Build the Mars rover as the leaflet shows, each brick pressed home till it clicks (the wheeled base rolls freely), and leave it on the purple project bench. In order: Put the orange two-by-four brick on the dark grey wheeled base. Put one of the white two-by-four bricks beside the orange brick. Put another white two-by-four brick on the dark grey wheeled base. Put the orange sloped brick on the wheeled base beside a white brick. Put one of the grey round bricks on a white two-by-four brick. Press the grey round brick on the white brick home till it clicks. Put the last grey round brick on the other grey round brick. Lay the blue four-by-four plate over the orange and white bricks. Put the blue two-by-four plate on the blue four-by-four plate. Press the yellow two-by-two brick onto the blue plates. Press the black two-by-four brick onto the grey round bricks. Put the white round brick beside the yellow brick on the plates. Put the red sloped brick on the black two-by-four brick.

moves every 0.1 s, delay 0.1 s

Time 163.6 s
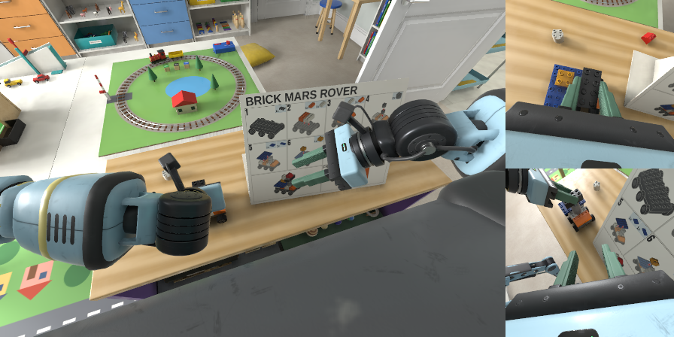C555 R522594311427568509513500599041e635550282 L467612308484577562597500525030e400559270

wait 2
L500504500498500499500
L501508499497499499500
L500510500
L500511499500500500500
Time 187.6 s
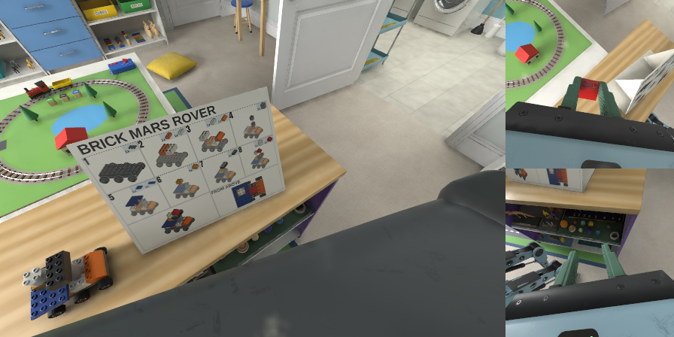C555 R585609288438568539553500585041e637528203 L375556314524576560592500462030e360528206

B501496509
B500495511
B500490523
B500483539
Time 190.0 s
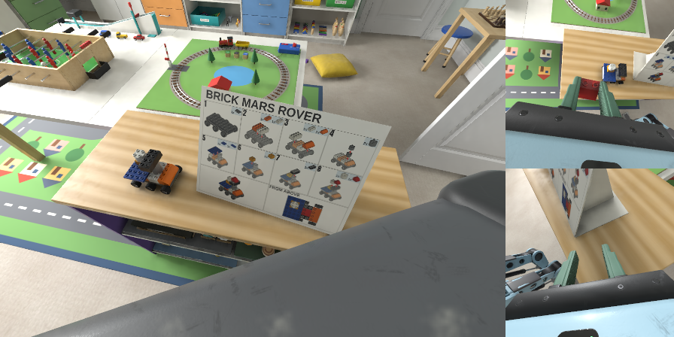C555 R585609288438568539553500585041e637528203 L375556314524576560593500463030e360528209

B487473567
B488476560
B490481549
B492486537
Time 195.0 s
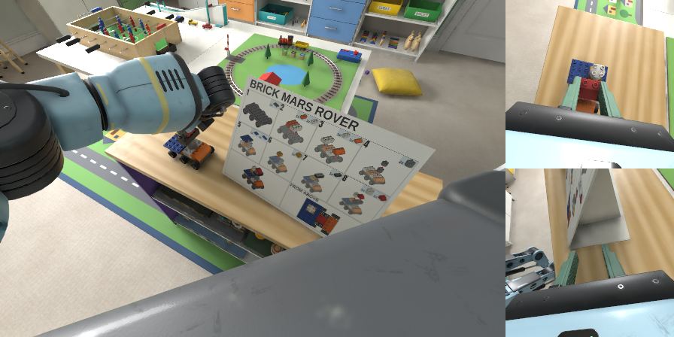C555 R585609288438568539553500585041e638528205 L448608358444577531550502586030e434540284

L501507501
L500508500
L500511499500500499500
L500515499499500498500
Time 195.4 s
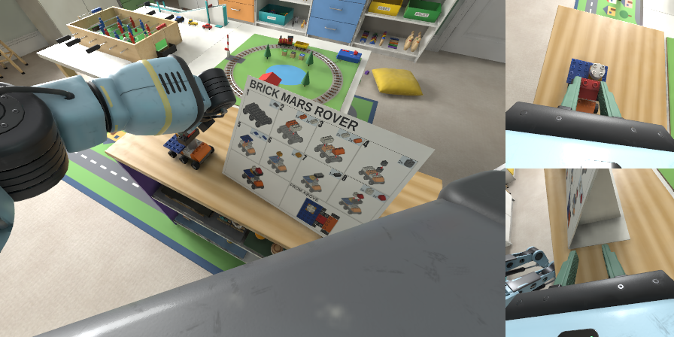C555 R585609288438568539553500585041e638528206 L448609358443576531550502587030e434541284

L500518499
L500518499
hold
L500518499
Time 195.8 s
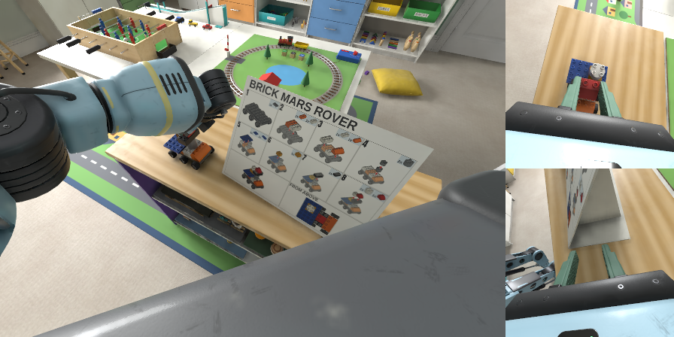C555 R585609288438568539553500585041e638528206 L448609359443576531550502587030e434542285

hold
hold
L500514499
L500509499
L500504500499501499500
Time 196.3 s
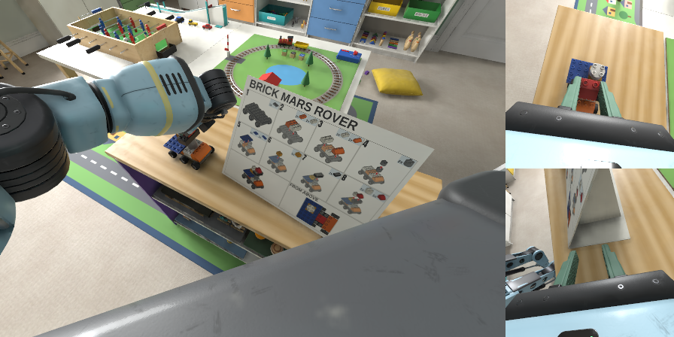C555 R585609288438568539553500585041e638528206 L448609358443576531550502587030e434541284

L500499500
L499497500
L499496500
hold
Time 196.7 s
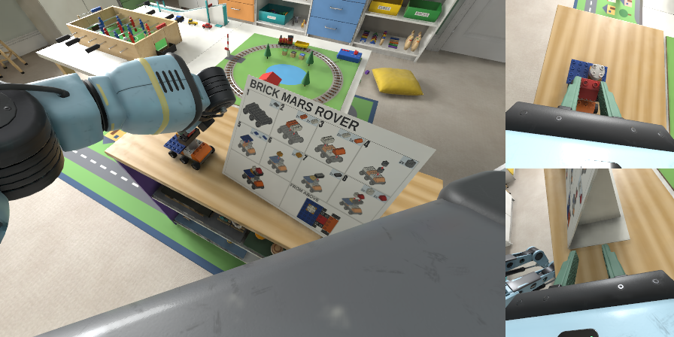C555 R585609287438568539553500585041e638528205 L449608358444577531551502586030e434540284

hold
hold
L500505500500499500500
L501510499500499499500
L501511499
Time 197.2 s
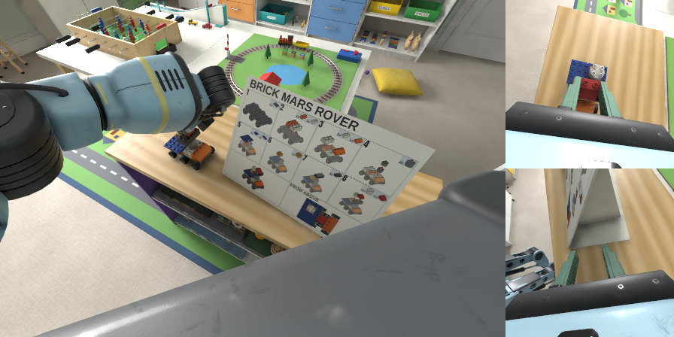C555 R585609288438568539553500585041e638528205 L449608358444577531550502587030e434541284

L501511500
L500513501
L501515500
L502516500
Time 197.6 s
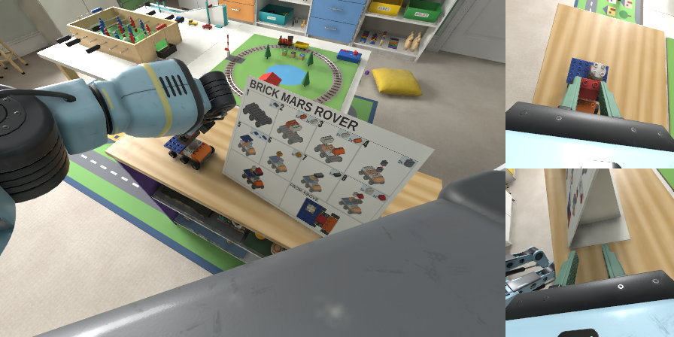C555 R585609288438568539553500585041e638528206 L448610358443576532550501587030e434542285

hold
L501516500498501497500
hold
hold
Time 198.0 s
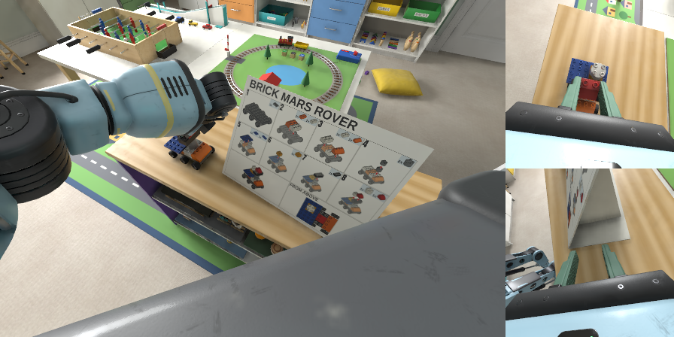C555 R585609288438568539553500585041e638528206 L448610358443576532550501587030e434542285

hold
hold
hold
hold
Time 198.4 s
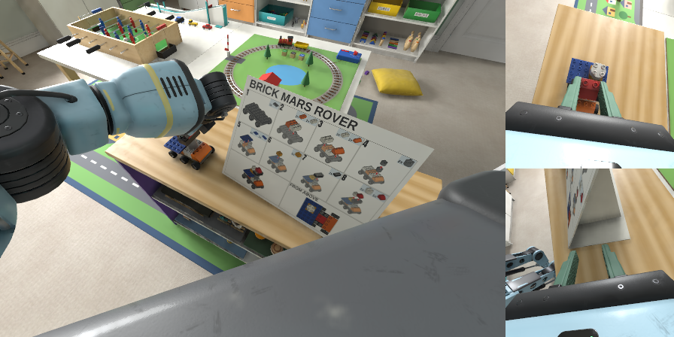C555 R585609288438568539553500585041e638528206 L448610358443576532550501587030e434542285

L501511500498500498500
L501507500
L500503500
L500500500499501499511
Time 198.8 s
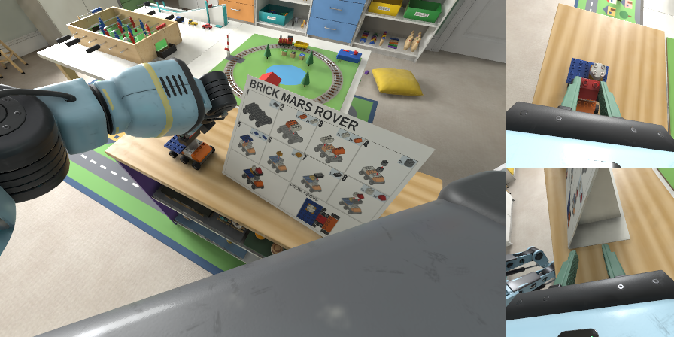C555 R585609288438568539553500585041e638528206 L449610358443576531550501587030e434542284

hold
hold
L500500500
L500499500
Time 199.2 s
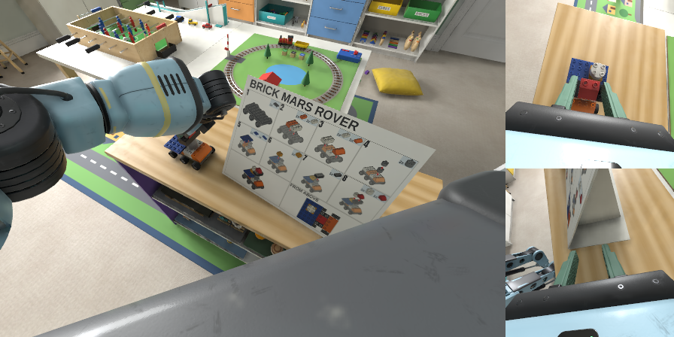C555 R585609288438568539553500585041e638528205 L449609357444577531550502586041e434541284

L500490500
L499481498500500500540
L492475490501504501540
L485475479501508502540
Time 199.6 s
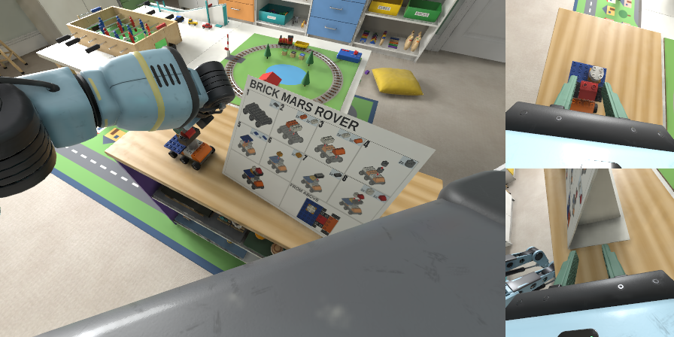C555 R585609288438568539553500585041e638528205 L448604357444576532551501586051e432539284

L479482471501511502540e456469485
L476491465502513502537
L474495462502513502500
L473497462502514502500
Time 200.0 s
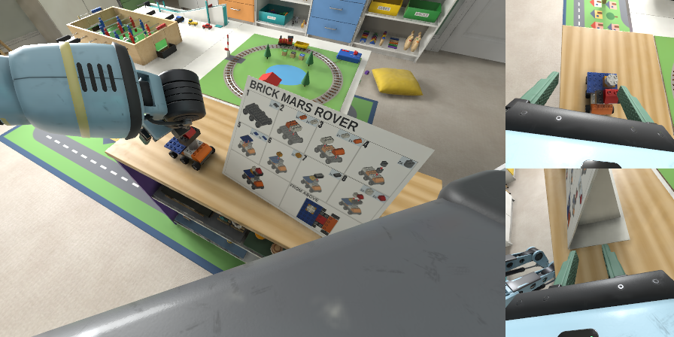C555 R585609288438568539553500585041e638528206 L439597343448574544565501576108e414526277

L472497462502514502500
L473497461502514502500
L475497462502514502500e459491464
L476498464502514502500e461492461
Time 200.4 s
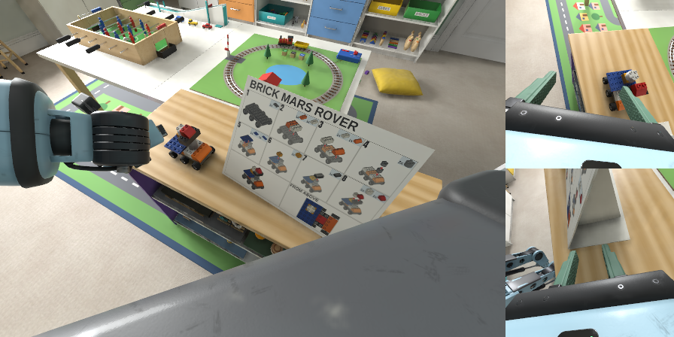C555 R585609288438568539553500585041e638528206 L427595326457570557580500560109e393521264

L480498470502511501500e469496465
L486499478501507501500e474504472
L493500488500504501500
hold
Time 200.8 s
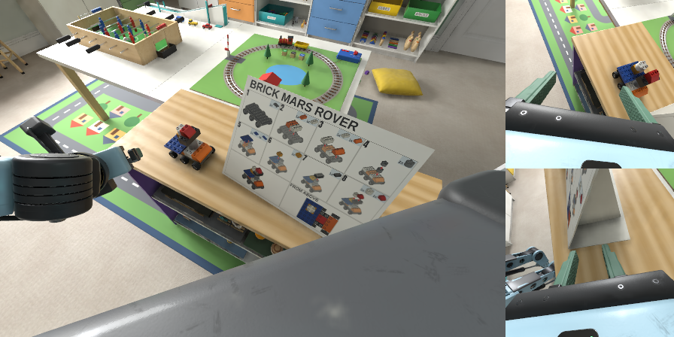C555 R585609288438568539553500585041e638528206 L420594315466568564588500547109e379519249

L499500501500500500500
hold
hold
hold
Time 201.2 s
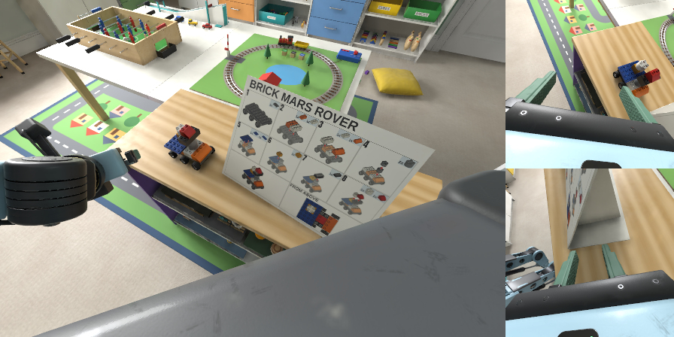C555 R585609288438568539553500585041e638528206 L419594314466568565588500547109e378520247

hold
hold
hold
hold
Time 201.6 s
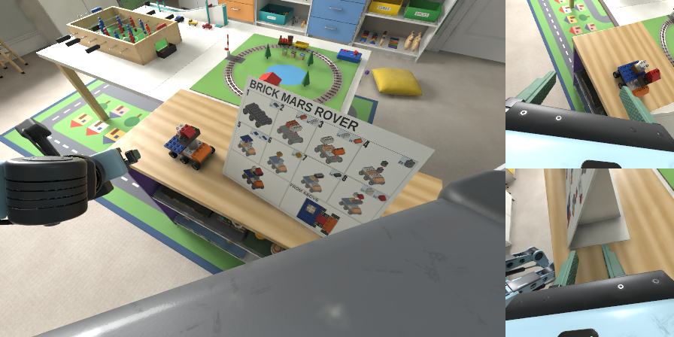C555 R585609288438568539553500585041e638528206 L419594314466568564588500547109e378520247

hold
hold
hold
hold
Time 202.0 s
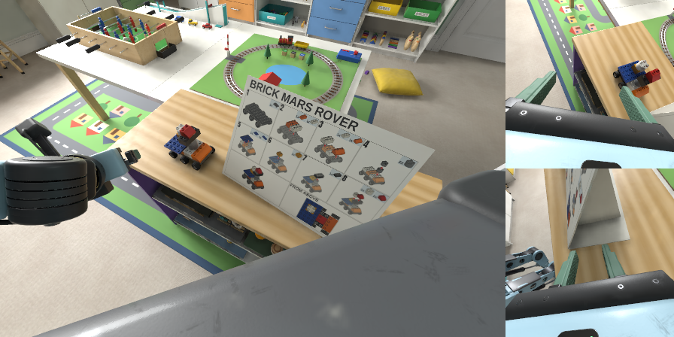C555 R585609288438568539553500585041e638528206 L419594314466568564588500547109e378520247

done
